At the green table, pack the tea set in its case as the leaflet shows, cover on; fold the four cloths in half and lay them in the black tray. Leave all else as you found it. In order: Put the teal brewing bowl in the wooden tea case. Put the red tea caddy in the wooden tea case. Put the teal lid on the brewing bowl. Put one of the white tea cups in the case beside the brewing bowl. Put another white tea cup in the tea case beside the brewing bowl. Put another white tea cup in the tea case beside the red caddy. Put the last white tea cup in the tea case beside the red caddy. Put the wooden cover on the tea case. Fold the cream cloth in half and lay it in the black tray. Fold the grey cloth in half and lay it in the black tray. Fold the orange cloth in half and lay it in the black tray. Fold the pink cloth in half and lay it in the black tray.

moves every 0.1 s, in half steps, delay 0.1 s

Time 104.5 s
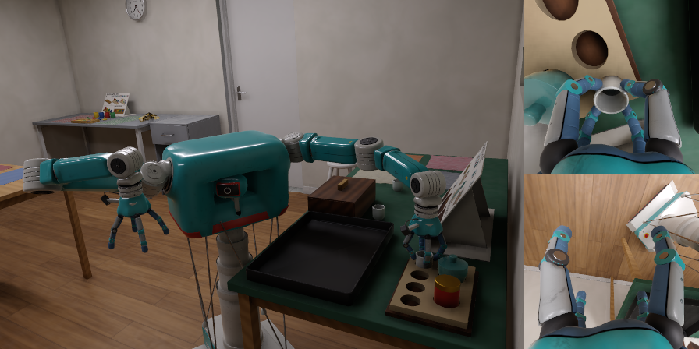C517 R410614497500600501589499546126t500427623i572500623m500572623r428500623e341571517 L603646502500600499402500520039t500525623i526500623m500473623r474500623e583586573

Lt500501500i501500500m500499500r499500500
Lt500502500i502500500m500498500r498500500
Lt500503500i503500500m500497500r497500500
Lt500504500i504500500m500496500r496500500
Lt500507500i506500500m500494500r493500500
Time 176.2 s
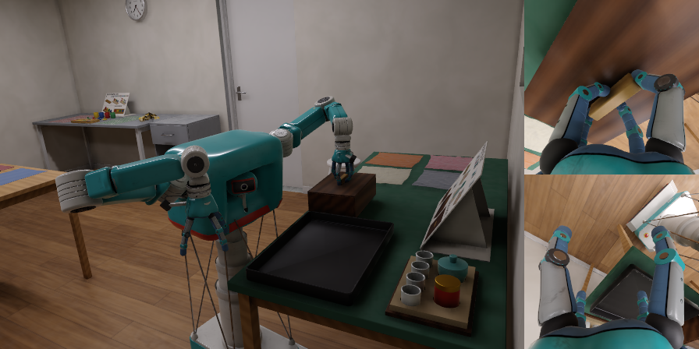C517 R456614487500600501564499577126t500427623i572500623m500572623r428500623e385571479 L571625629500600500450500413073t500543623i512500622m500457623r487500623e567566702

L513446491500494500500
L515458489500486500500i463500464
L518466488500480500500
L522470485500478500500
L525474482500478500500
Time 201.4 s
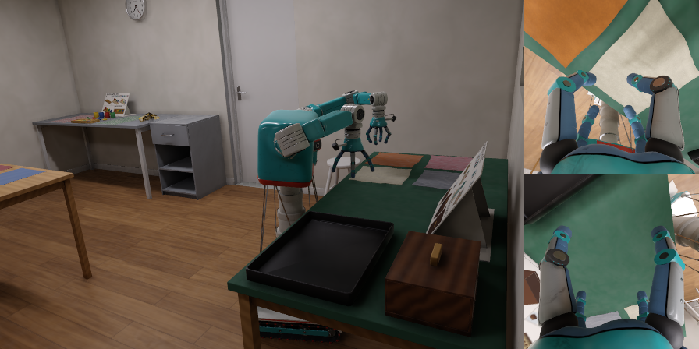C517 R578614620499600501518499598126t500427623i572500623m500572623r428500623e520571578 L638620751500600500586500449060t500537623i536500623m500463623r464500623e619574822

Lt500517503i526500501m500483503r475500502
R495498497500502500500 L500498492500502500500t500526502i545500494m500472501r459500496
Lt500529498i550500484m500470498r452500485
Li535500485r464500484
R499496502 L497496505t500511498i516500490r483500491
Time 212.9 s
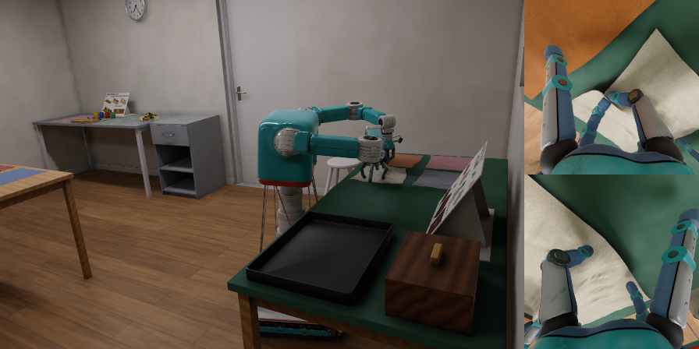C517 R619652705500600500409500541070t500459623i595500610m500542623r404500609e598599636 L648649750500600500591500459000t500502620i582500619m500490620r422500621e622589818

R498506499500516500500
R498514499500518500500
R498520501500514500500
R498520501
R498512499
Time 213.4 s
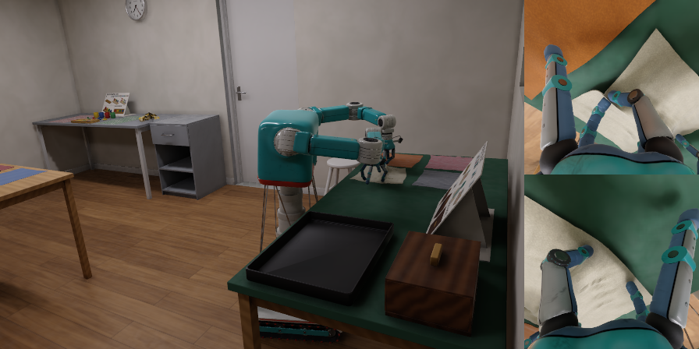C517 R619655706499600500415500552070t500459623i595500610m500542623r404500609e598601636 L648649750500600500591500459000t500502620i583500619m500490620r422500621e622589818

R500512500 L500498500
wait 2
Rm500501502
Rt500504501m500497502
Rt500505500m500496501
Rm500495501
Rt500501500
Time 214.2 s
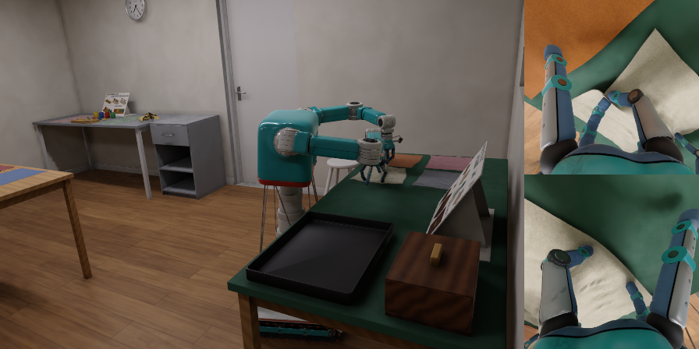C517 R619655706499600500415499552070t500458623i595500610m500541622r404500609e597601636 L647649750500600500591500459000t500502620i583500619m500490620r422500621e622589818

Rt500503500m500497501
Rt500507499i499500500m500491500r502500502
Rt500510498i496500503m500487498r505500504
Ri494500505
Rt500509499i495500504m500487499r505500504
Rt500508499i496500503m500487499r505500504
Rr505500504
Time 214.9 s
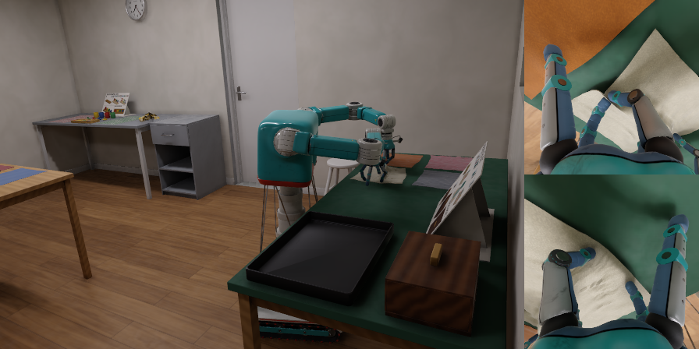C517 R619655706499600500415499552063t500463622i588500616m500540622r410500614e597601636 L647649750500600500591500459000t500502620i583500619m500490620r422500621e622589818

Rr506500504
Rt500506499i498500501m500486499r506500504
Rt500506499r506500503
Rr506500503
Ri497500502r506500503
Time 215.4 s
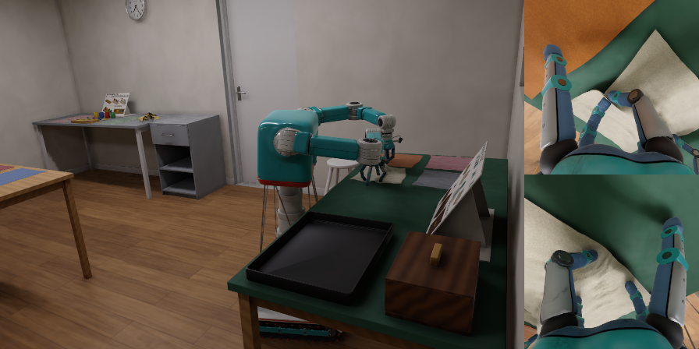C517 R619655706499600501415499552058t500467622i584500618m500539622r419500619e597601636 L647649750500600500591500459000t500502620i583500619m500490620r422500621e622589818

Ri496500502m500486498r506500503
Rt500507499i497500501m500482497r503500501
R503508497t500517494i501500499m500468489r499500499
R502506499t500528486i499500500m500456477
Rt500530484i497500502m500463476r499500500
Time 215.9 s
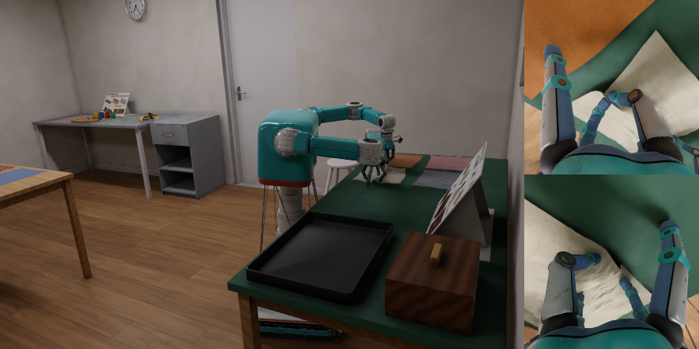C517 R620656705499600500415500553028t500477619i582500619m500518617r423500621e597601636 L648649750500600500591500459000t500502620i583500619m500490620r422500621e622589818

Rt500520490i495500502m500477487r501500501
Rt500513495i496500502m500486495
Rt500515492m500484492
Rt500520488i498500501m500480487r501500501
Rt500523486m500478484
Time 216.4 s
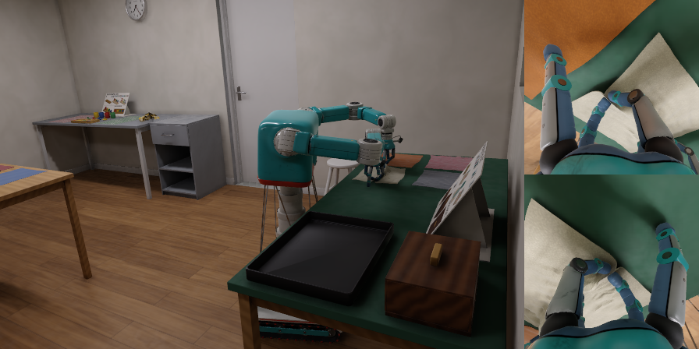C517 R620656706500600500415500553000t500490617i577500621m500502612r423500621e597601636 L648649750500600500591500459000t500502620i583500619m500490620r422500621e622589818

Rt500524485m500477482
Rt500525483m500475479r501500500
Rt500526481m500473477
Rt500527479m500471475
Rm500471474
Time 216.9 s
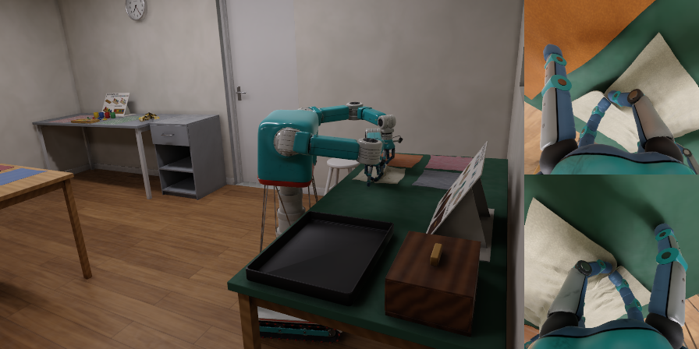C517 R619655706500600500415500553000t500492621i576500622m500503616r425500622e598601636 L647649750500600500591500459000t500502620i583500619m500490620r422500621e622589818

Rt500527477m500470472
hold
hold
hold
hold
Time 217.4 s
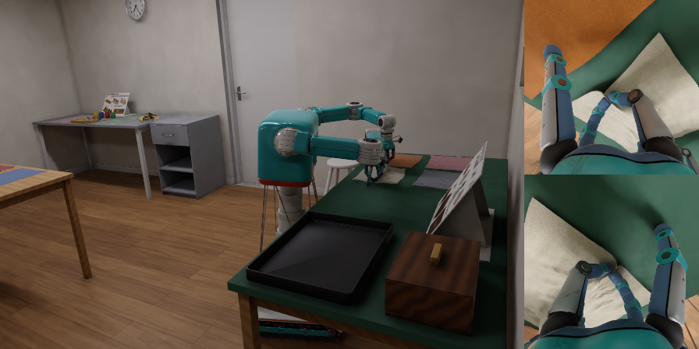C517 R619655706500600500415500553000t500492621i576500622m500503617r425500622e598601636 L647649750500600500591500459000t500502620i583500619m500490620r422500621e622589818

hold
hold
hold
R496492499 L498486501500502500500
R498478499 L499474502
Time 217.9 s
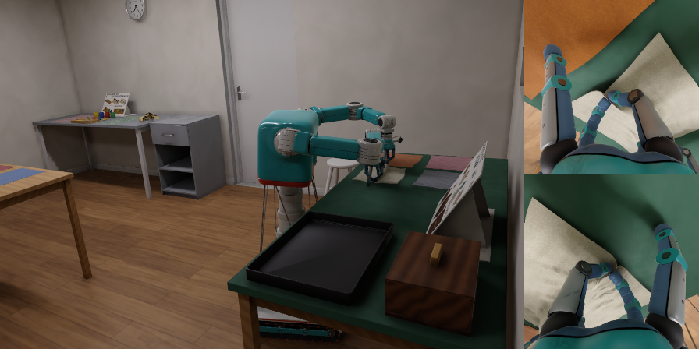C517 R619655706500600500415500553000t500492621i576500622m500503617r425500622e598601636 L647649750500600500591500459000t500502620i583500619m500490620r422500621e622589818

R498460501500498500500 L499464502500504500500
R498448501m500470470 L498456501500506500500
R499444502500498500500 L498452501500506500500
R500442500 L498452501500504500500
R498444499500498500500 L500452500
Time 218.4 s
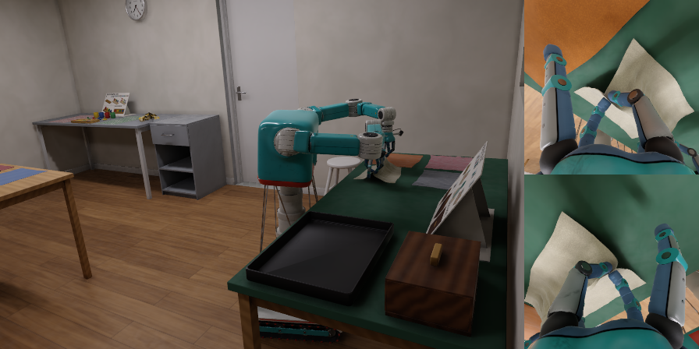C517 R619644706500600500414500551000t500492621i576500622m500503617r425500622e598595636 L648639750500600500589500455000t500502620i583500619m500490620r422500621e621585819

R498444501 L500452500500502500500
R498444501 L498454501
R498444501 L498454501500502500500
R498444501500498500500e499462502 L498452499
R498444499e496446499 L498452499500502500500
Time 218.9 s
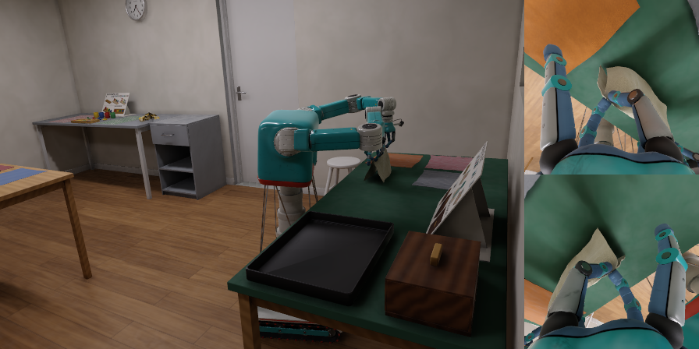C517 R619629706500600500414500551000t500492621i576500622m500503617r425500622e599587637 L648626750500600500588500453000t500502620i583500619m500490620r422500621e621579818

R498444499 L498454501
R498446501 L498454501
R498458501 L500464500500502500500
R498468501502498501500e496474501 L500472500
R498482499e496478499 L498486499
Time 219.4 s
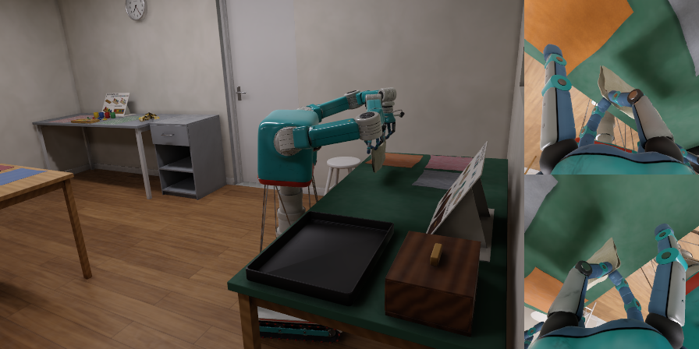C517 R619616706500600500413500550000t500492621i576500622m500503617r425500622e598576638 L648615750500600500588500452000t500502620i583500619m500490620r422500621e620573817

R498492499500500500500 L498492501
hold
hold
hold
hold
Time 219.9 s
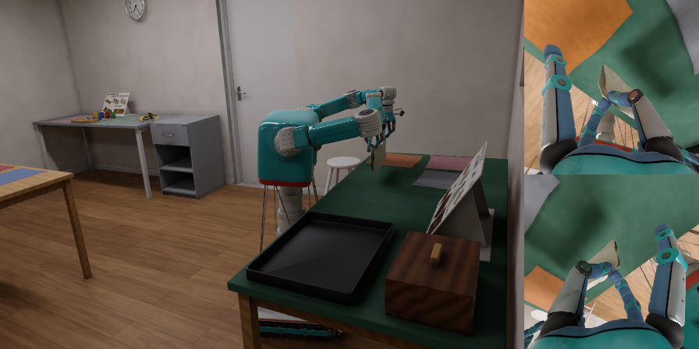C517 R619615706499600500413499549000t500492621i576500622m500503617r425500622e597573638 L648614751500600500588500452000t500502620i583500619m500490620r422500621e620573817

L498498499
hold
hold
hold
hold
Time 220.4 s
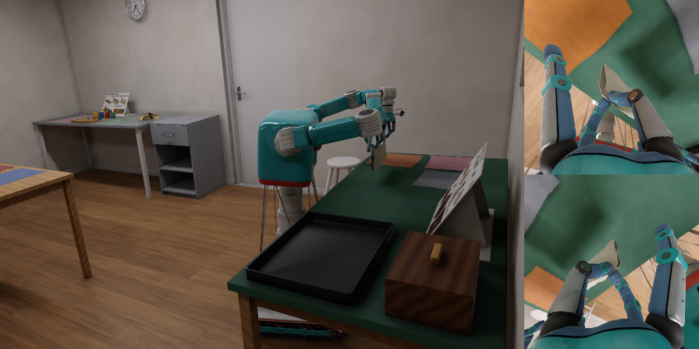C517 R619615706499600500413499549000t500492621i576500622m500503617r425500622e597573638 L648614750500600500588500452000t500502620i583500619m500490620r422500621e620573817

hold
hold
hold
hold
hold
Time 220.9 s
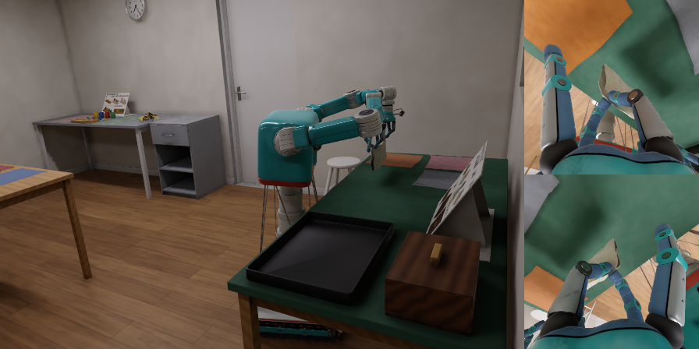C517 R619615706499600500413499549000t500492621i576500622m500503617r425500622e597573638 L648614750500600500588500452000t500502620i583500619m500490620r422500621e620573817

hold
hold
hold
hold
hold
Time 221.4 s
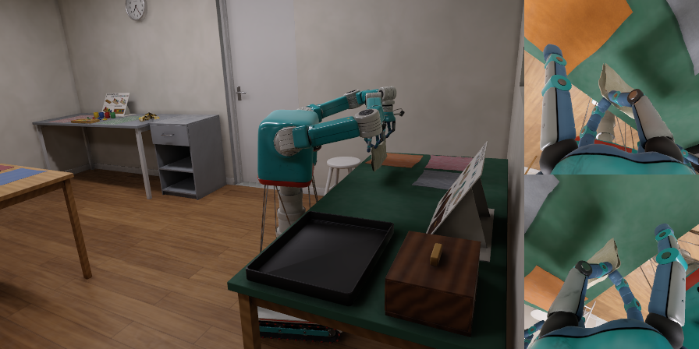C517 R619615706499600500413499549000t500492621i576500622m500503617r425500622e597573638 L648614750500600500588500452000t500502620i583500619m500490620r422500621e620573817

B500500498
B500500494
B499500487
B498500481
B498499476
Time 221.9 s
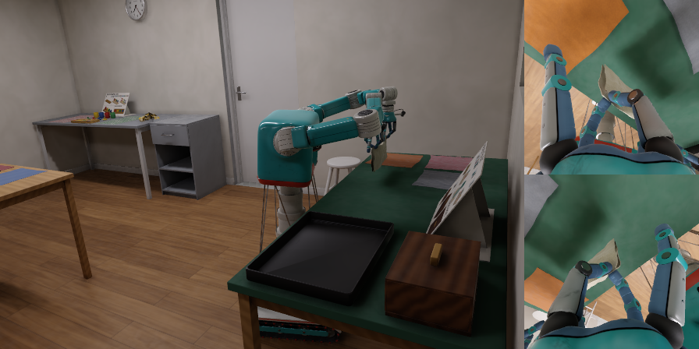C517 R619615704499600500414499551000t500492621i576500622m500503617r425500622e596573637 L648614748500600500587500450000t500502620i583500619m500490620r422500621e622573816

B498498472
L501498498 B498497467
R498498499 B497496462
B496495458
B496493451
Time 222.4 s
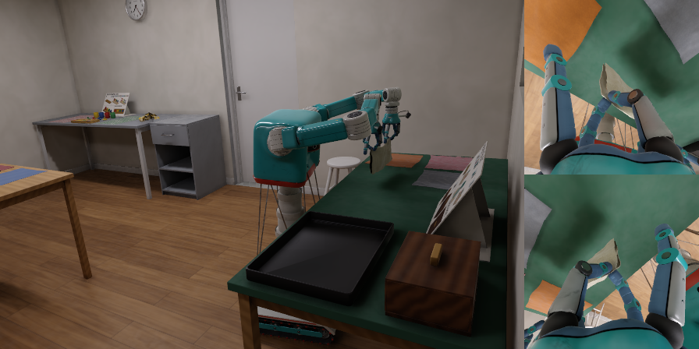C517 R615615695499600500421499561000t500492621i576500622m500503617r425500622e585573631 L649614735500600500580500440000t500502620i583500619m500490620r422500621e630573806

R498498499 B496491446
R501498496 L501498498 B495490442
B495488438
L498496499 B494486433
R498498499 L499498498 B494483431
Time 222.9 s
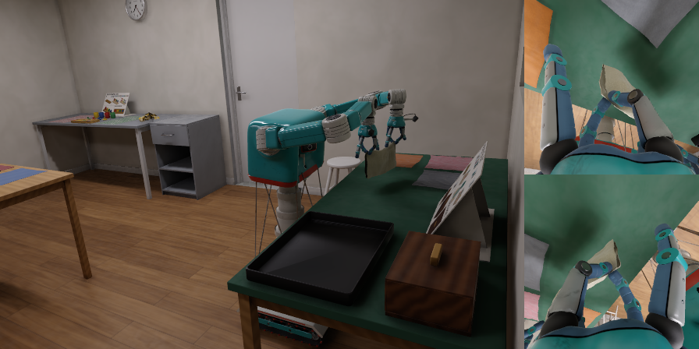C517 R604615677500600500436499577000t500492621i576500622m500503617r425500622e560573621 L647614708500600500565500424000t500502620i583500619m500490619r422500621e645573781

B494481424
B494479421
R501498498500502500500 B493476418
R500498500 L498498499 B494473413
B495471405
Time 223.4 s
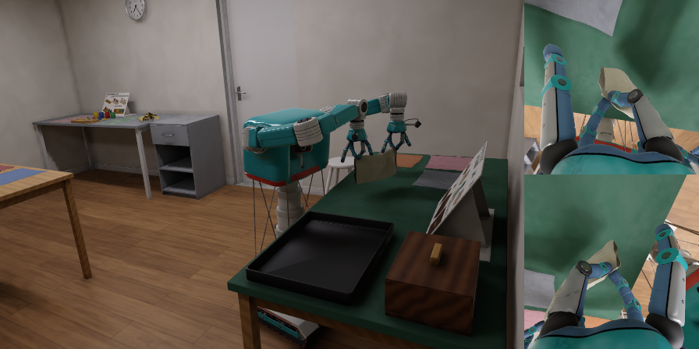C517 R590615663500600500456499590000t500492621i576500622m500503617r425500622e537573619 L639614684500600500546500411000t500502620i583500619m500490619r422500621e653573758

R499498498 B497469402
B498466400
L499498498500502500500 B499463405
B499460413
B500456419
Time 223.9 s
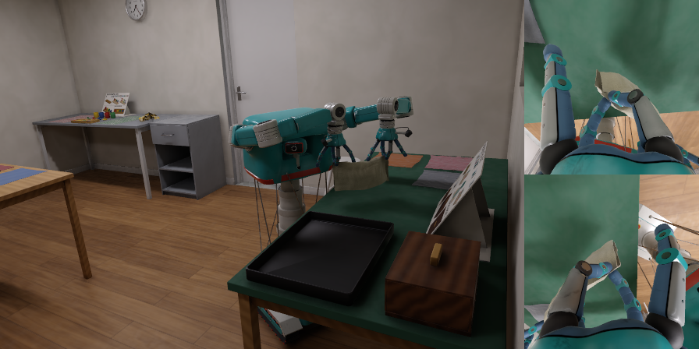C517 R564615647500600500490499599000t500492621i576500622m500503617r425500622e500573623 L617614649500600500512500401000t500502620i583500619m500490619r422500621e655573715

B499453422
L498498499 B499450429
B499447431
B498444424
R495500497 B498441430
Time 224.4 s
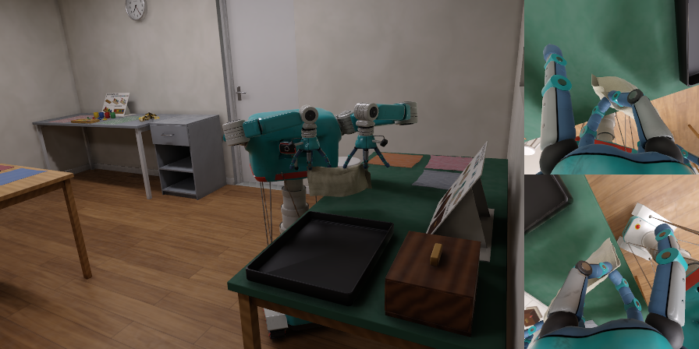C517 R537614638500600500522500597000t500492621i576500622m500503617r425500622e468573637 L588614624500600500479500402000t500502620i583500619m500491619r422500621e645573673

B497439436
B497435442
B497432444
B497430442
B497427451
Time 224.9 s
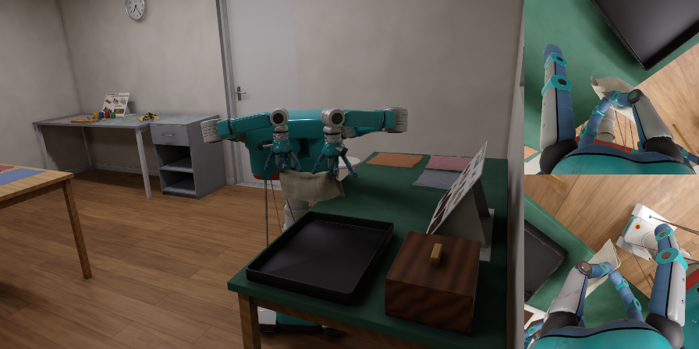C517 R510615637500600500550500586000t500492621i576500622m500503617r425500622e444573657 L554614608500600500451500413000t500502620i583500619m500491619r422500621e623573638

B496424457
B496421462
B496419466
B496416469
B496414474
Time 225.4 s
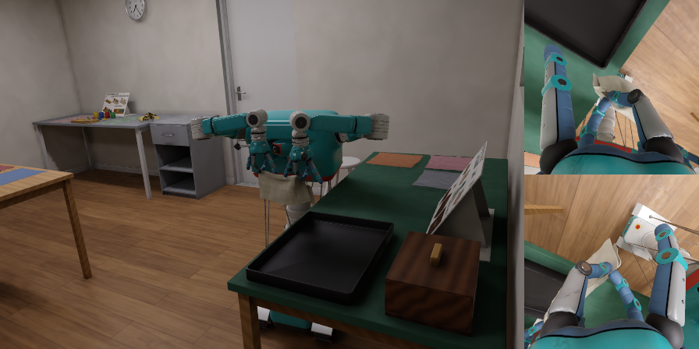C517 R487615642500600500571500571000t500492621i576500622m500503617r425500622e427573680 L523614602500600500430500428000t500502620i583500619m500491619r422500621e594573611

L502498501500498500500 B496412479
B495410483
R499496502500498500500 B495408488
R505496503 B494407483
L503494505 B492410455
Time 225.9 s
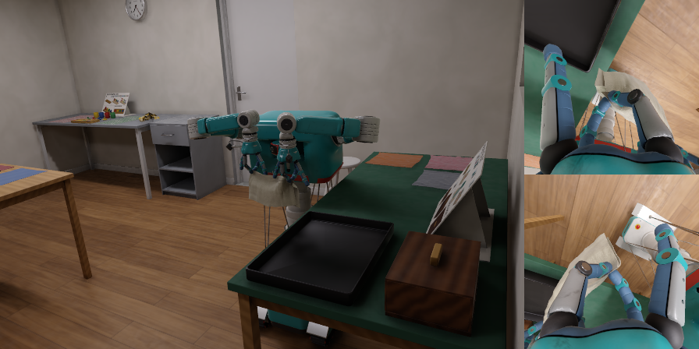C517 R483615643501600501574499568000t500492621i576500622m500503617r425500622e425573684 L517615601500600500428501431000t500502620i583500619m500491619r422500621e589573607

L493496504 B495409451
R496500499500502500500 B498408459
L496500499 B503407494
L509498496m500532470
B506405519
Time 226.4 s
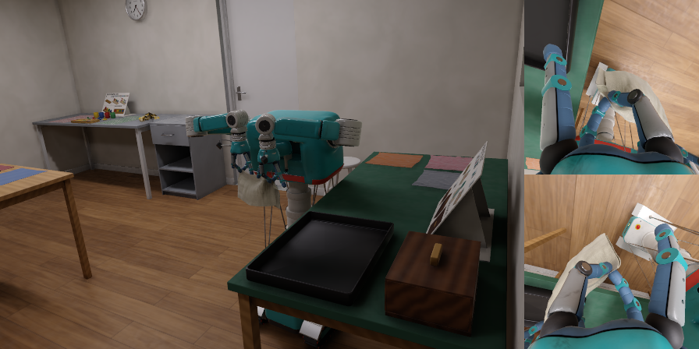C517 R474615647501600500580499559000t500492621i576500622m500503617r425500622e420573699 L503615603501600501421501439000t500502620i583500619m500491619r422500621e571573600

B511409478
L479500503 B525410485
B539415518
R522492495 L520498493 B547416524
B554417524
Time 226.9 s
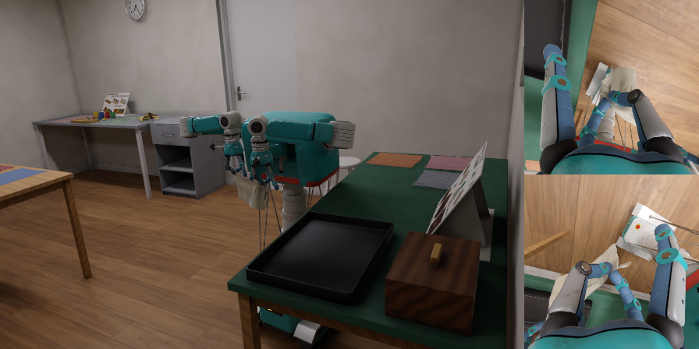C517 R465615642500600500583500556000t500492621i576500622m500503617r424500622e413573694 L492614596500600500418500442000t500502620i583500619m500491619r422500621e564573594

L493498502 B561418524
B566419523
B569420523
L501494504 B572422523
B573423523
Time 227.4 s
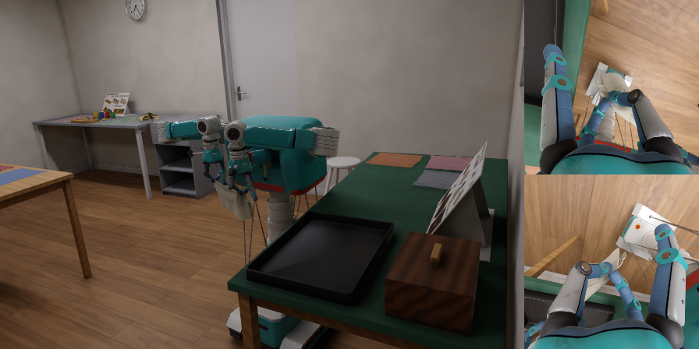C517 R442615614500600500583500556000t500492621i576500622m500503617r424500622e390573664 L469614569500600500418500443000t500502620i583500619m500491619r422500621e541573563

B572424523
R501496502 B571425523
B568426523
B563427523
B557428523
